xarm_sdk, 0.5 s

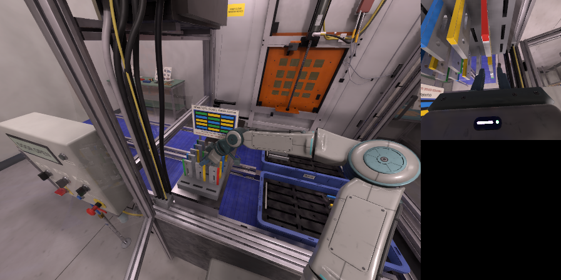R 467 341 1143, 4 64 -77, -100 6 0, 27. Base. Head 16 35. Camera 7 174 1615, 78 23 -58, 28 -96 0
arm.set_servo_cartesian([467.4, 341.1, 1142.8, 179.9, 40.0, -93.5])
arm.set_gripper_position(209)
base.move(0.0, 0.0, 0.0)
head.move(16.1, 35.5)

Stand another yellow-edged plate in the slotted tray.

arm.set_servo_cartesian([468.4, 341.9, 1106.0, 180.4, 40.2, -93.1])
arm.set_gripper_position(1)
base.move(-0.1, 0.0, 0.0)
head.move(16.0, 35.5)
